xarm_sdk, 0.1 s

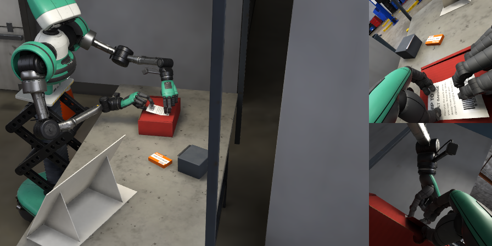R 527 -17 883, 89 5 -46, 46 3 89, 15, tips 15 31 124, 24 61 125, 7 61 125, -10 40 66, -22 39 59. L 609 -13 874, 1 -1 -100, -38 93 -1, 33, tips 15 -22 124, 23 -69 125, 6 -70 125, -10 -41 64, -22 -39 58. Base. Camera 1125 -2053 2071, -17 84 -52, 98 21 0
right.set_servo_cartesian([527.0, -17.3, 883.4, 117.4, 0.4, 93.3])
right.set_gripper_position(136)
right.move_thumb(14.9, 30.9, 124.3)
right.move_index(24.0, 61.2, 125.5)
right.move_middle(6.6, 61.3, 125.4)
right.move_ring(-9.6, 40.4, 65.7)
right.move_little(-21.7, 39.5, 59.2)
left.set_servo_cartesian([608.7, -13.4, 874.3, -179.5, 0.4, -157.9])
left.set_gripper_position(290)
left.move_thumb(14.9, -22.0, 124.1)
left.move_index(22.9, -69.4, 125.0)
left.move_middle(5.9, -69.9, 124.7)
left.move_ring(-9.8, -40.8, 64.4)
left.move_little(-21.7, -39.4, 58.1)
base.move(0.0, 0.0, 0.0)

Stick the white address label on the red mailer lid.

right.set_servo_cartesian([531.2, -18.6, 881.8, 117.6, 0.4, 93.3])
right.set_gripper_position(130)
right.move_thumb(14.9, 31.7, 124.3)
right.move_index(24.0, 61.3, 125.5)
right.move_middle(6.6, 61.5, 125.4)
right.move_ring(-9.7, 40.6, 65.1)
right.move_little(-21.5, 40.0, 58.5)
left.set_servo_cartesian([609.2, -13.2, 858.6, -179.2, 0.1, -157.8])
left.set_gripper_position(298)
left.move_thumb(14.9, -22.6, 124.7)
left.move_index(23.1, -71.7, 125.5)
left.move_middle(6.0, -71.4, 125.2)
left.move_ring(-9.8, -40.9, 64.0)
left.move_little(-21.5, -39.5, 58.1)
